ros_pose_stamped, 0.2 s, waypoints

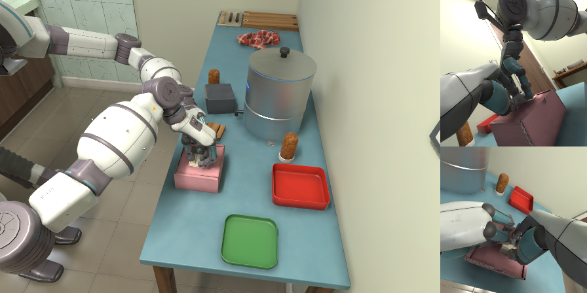R 796 -26 89, -10 2 -99, 99 -11 -11, 12, tips 22 41 153, 30 73 154, 6 74 154. L 805 15 94, 42 -70 -57, -34 46 -82, 0, tips 22 -45 154, 35 -64 155, 6 -65 154. Base. Camera 916 -686 759, -6 73 -68, 99 11 4
right_pose: {position: {x: 0.7964, y: -0.0259, z: 0.0893}, orientation: {x: -0.746, y: -0.664, z: 0.034, w: 0.041}}
right_gripper: {position: 0.0124}
right_thumb: {thumb_x: 0.0215, thumb_y: 0.0410, thumb_z: 0.1530}
right_index: {index_x: 0.0301, index_y: 0.0733, index_z: 0.1542}
right_middle: {middle_x: 0.0058, middle_y: 0.0743, middle_z: 0.1540}
left_pose: {position: {x: 0.8054, y: 0.0152, z: 0.0937}, orientation: {x: -0.259, y: 0.848, z: -0.449, w: 0.111}}
left_gripper: {position: 0.0000}
left_thumb: {thumb_x: 0.0218, thumb_y: -0.0449, thumb_z: 0.1536}
left_index: {index_x: 0.0348, index_y: -0.0644, index_z: 0.1546}
left_middle: {middle_x: 0.0063, middle_y: -0.0649, middle_z: 0.1543}
base: {forward: 0.0000, left: 0.0000, turn_left: 0.000}

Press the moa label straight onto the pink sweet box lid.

right_pose: {position: {x: 0.7949, y: -0.0241, z: 0.0817}, orientation: {x: -0.744, y: -0.665, z: 0.040, w: 0.044}}
right_gripper: {position: 0.0151}
right_thumb: {thumb_x: 0.0216, thumb_y: 0.0409, thumb_z: 0.1530}
right_index: {index_x: 0.0306, index_y: 0.0790, index_z: 0.1557}
right_middle: {middle_x: 0.0058, middle_y: 0.0750, middle_z: 0.1544}
left_pose: {position: {x: 0.8068, y: 0.0214, z: 0.0957}, orientation: {x: -0.259, y: 0.848, z: -0.449, w: 0.111}}
left_gripper: {position: 0.0160}
left_thumb: {thumb_x: 0.0216, thumb_y: -0.0397, thumb_z: 0.1527}
left_index: {index_x: 0.0316, index_y: -0.0744, index_z: 0.1544}
left_middle: {middle_x: 0.0063, middle_y: -0.0766, middle_z: 0.1543}
base: {forward: -0.0007, left: -0.0004, turn_left: 0.000}
